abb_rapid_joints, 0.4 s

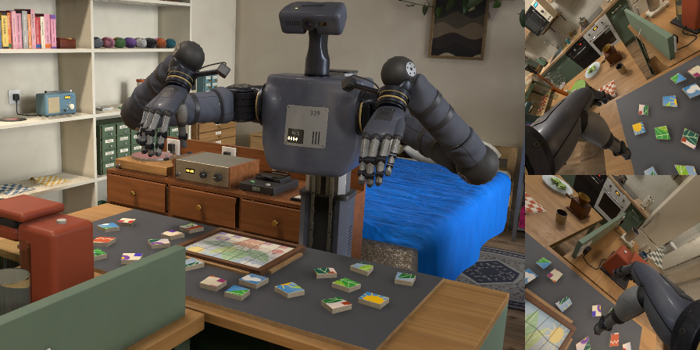R joints 85 34 -56 100 -123 102 -128, 586 -151 287, 0 0 -100, 100 0 0, 96, tips 15 -12 123, 21 106 124, 4 106 125, -13 107 122, -28 104 102. L joints 66 51 -31 108 59 -103 35, 549 300 272, 0 0 -100, -100 0 0, 96, tips 15 12 123, 21 -106 124, 4 -106 125, -13 -107 122, -28 -104 102. Torso joints 696. Base. Camera 1790 602 540, -89 -39 -22, -41 91 3
T_ROB_R: MoveAbsJ [84.5,34.1,-55.8,100.4,-122.8,101.6,-127.7], vmax, fine, tool0;
T_ROB_R: g_MoveTo 96.0;
T_ROB_R: Set_thumb [14.9,-12.0,123.1];
T_ROB_R: Set_index [21.1,105.6,124.2];
T_ROB_R: Set_middle [4.0,106.3,125.3];
T_ROB_R: Set_ring [-12.5,106.7,121.6];
T_ROB_R: Set_little [-28.2,104.4,102.2];
T_ROB_L: MoveAbsJ [65.7,51.2,-31.3,108.4,58.9,-103.2,34.7], vmax, fine, tool0;
T_ROB_L: g_MoveTo 96.0;
T_ROB_L: Set_thumb [15.0,12.0,123.1];
T_ROB_L: Set_index [21.1,-105.7,124.2];
T_ROB_L: Set_middle [4.0,-106.2,125.3];
T_ROB_L: Set_ring [-12.6,-106.9,121.5];
T_ROB_L: Set_little [-28.2,-104.4,102.2];
Set_torso [695.7];
Set_base [0.0,0.0,0.0];

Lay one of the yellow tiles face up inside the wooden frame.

T_ROB_R: MoveAbsJ [84.6,33.8,-55.9,100.3,-122.9,101.7,-127.6], vmax, fine, tool0;
T_ROB_L: MoveAbsJ [65.4,51.6,-30.9,108.5,59.2,-103.0,34.5], vmax, fine, tool0;
Set_base [0.4,0.0,-5.8];
